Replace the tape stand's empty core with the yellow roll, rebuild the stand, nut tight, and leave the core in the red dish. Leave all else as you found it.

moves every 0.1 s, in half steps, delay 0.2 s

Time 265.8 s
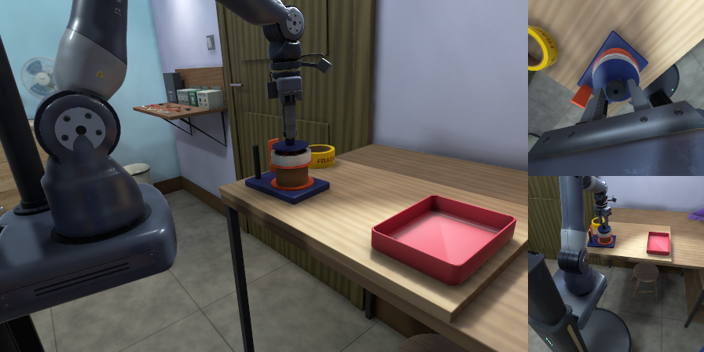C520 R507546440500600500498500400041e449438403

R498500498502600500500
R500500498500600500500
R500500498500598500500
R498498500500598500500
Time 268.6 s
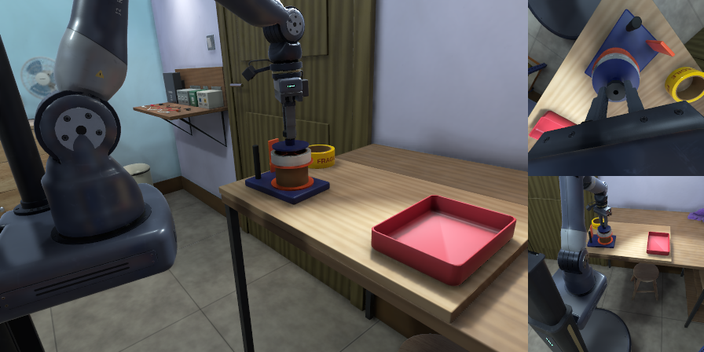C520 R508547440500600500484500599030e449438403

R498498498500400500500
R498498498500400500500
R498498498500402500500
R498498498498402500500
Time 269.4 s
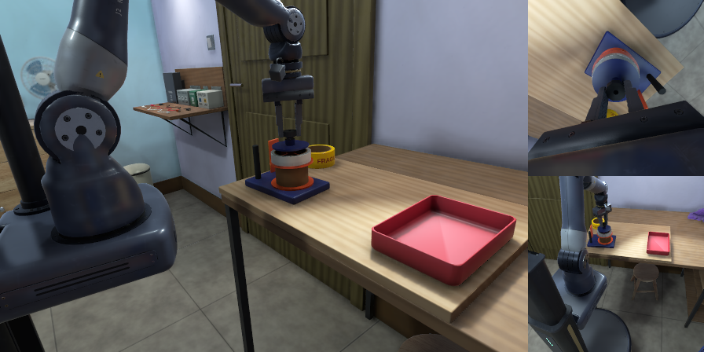C520 R507547440500600500402500481030e449438403

R500496498500400498500
R500496498500400498500
R500496498500402498500
R500494498500402498500
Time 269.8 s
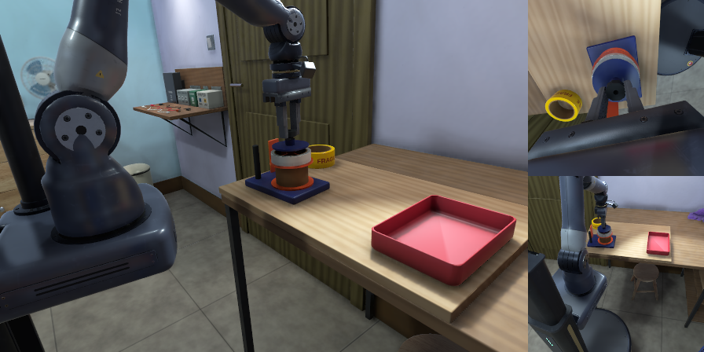C520 R507547440500600500434500425030e449438403

R500494498500402498500
R500494498500400498500
R500494498500406498500
R500494498500442498500
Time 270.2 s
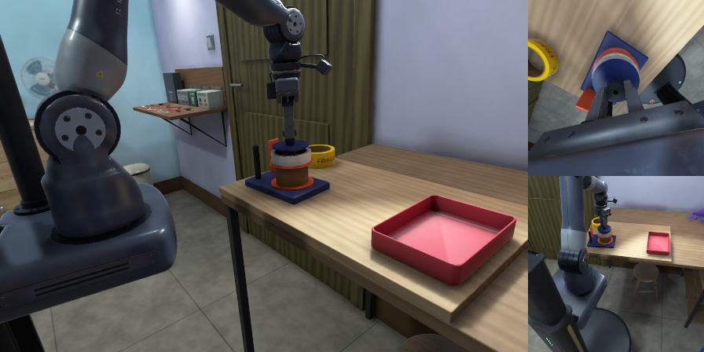C520 R507547440500600500512500401030e449438403

hold
hold
hold
hold
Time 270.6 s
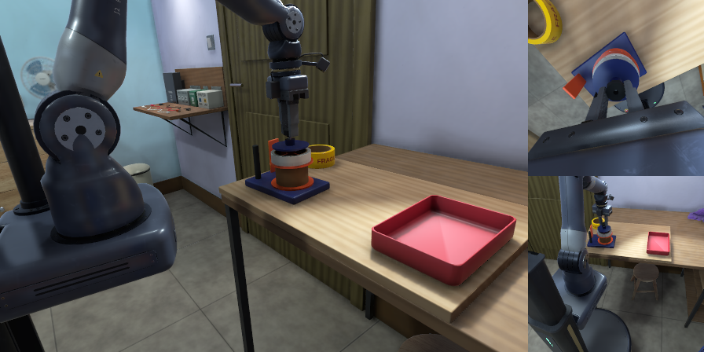C520 R507546440501600500537500407030e449438403

R498488498
R503474497
R519464490500504500500
R539464482500508502500
R565474471500512502500
R586490463500516500500
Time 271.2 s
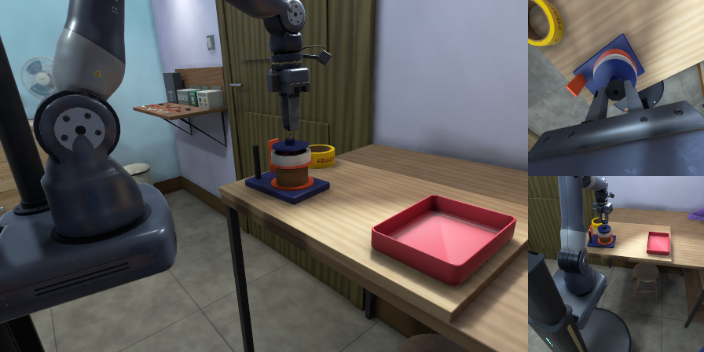C520 R509541439501600500536500407030e448437401

R592506460500518498500
R590518460500518498500
R584532463500518500500
R575546467500518500500
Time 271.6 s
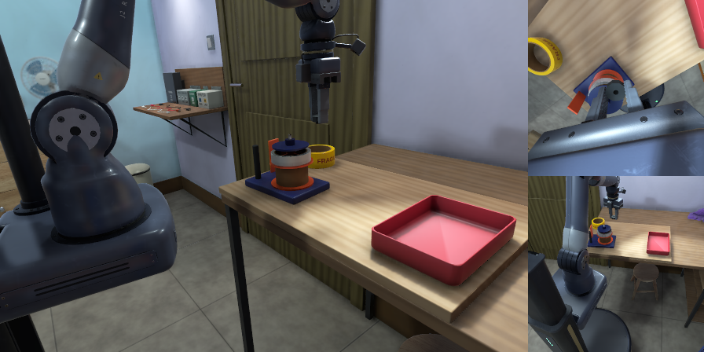C520 R529540431500600500523500403030e461443401

R563564472500518498500
R552578476500518498500
R536590483498516498500
R525594489498516498500
